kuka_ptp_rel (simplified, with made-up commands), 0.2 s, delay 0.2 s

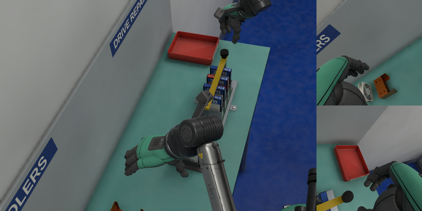R joints -1 135 17 119 92 -73 95, 474 -335 218, -1 0 -100, 64 -77 0, 38, tips 15 21 124, 23 74 126, 6 73 125, -10 40 66, -21 39 60. L joints 92 53 -52 110 67 -99 46, 524 211 272, 0 0 -100, -100 0 0, 96, tips 15 12 123, 21 -106 124, 4 -106 125, -13 -107 122, -28 -104 102. Torso joints 222. Camera 304 638 1044, 27 -59 -76, -94 -32 -9

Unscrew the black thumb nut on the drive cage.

R: PTP_REL {A1 -0.23, A2 0.20, A3 0.23, A4 -0.20, A5 0.14, A6 0.00, A7 0.02}
R: GRIP(40.1)
L: PTP_REL {A1 0.05, A2 -0.05, A3 0.00, A4 -0.13, A5 0.00, A6 -0.01, A7 -0.07}
